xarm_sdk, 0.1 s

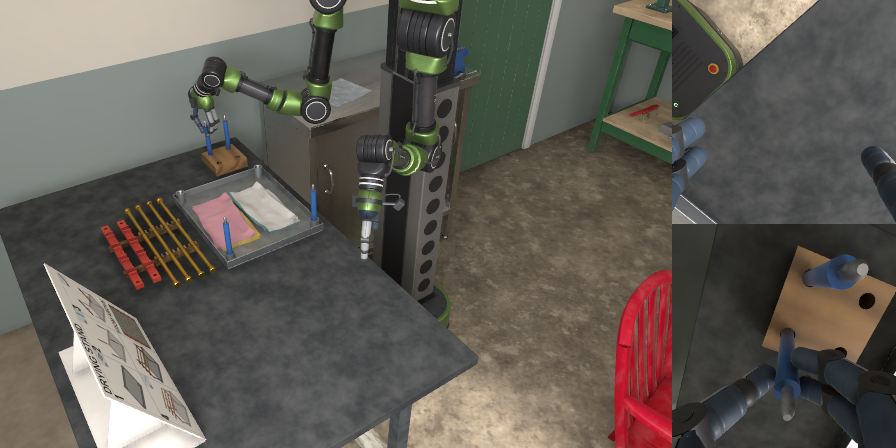R 431 -453 932, 0 -1 -100, -42 91 -1, 11, tips 0 -14 146, 12 14 147, -12 15 147. L 369 375 962, 1 0 -100, 71 70 0, 113, tips 0 66 146, 12 -64 146, -12 -64 147. Base. Camera 1122 1303 1918, -46 -65 -61, -82 58 0
right.set_servo_cartesian([431.5, -453.5, 931.9, -179.7, -0.1, -155.2])
right.set_gripper_position(74)
right.move_thumb(0.0, -13.8, 145.8)
right.move_index(11.5, 13.6, 147.2)
right.move_middle(-11.5, 15.0, 146.6)
left.set_servo_cartesian([368.9, 374.6, 961.7, 179.9, 0.4, 134.8])
left.set_gripper_position(759)
left.move_thumb(0.0, 65.7, 145.7)
left.move_index(11.5, -64.0, 146.4)
left.move_middle(-11.5, -64.0, 146.8)
base.move(0.0, 0.0, 0.0)

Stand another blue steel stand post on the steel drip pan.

right.set_gripper_position(32)
right.move_thumb(0.0, -12.8, 145.8)
right.move_index(11.5, 11.6, 146.2)
right.move_middle(-11.5, 9.9, 146.5)
left.move_thumb(0.0, 64.7, 145.8)
left.move_index(11.5, -64.1, 146.3)
left.move_middle(-11.5, -64.5, 146.7)
base.move(-0.1, 0.1, 0.0)
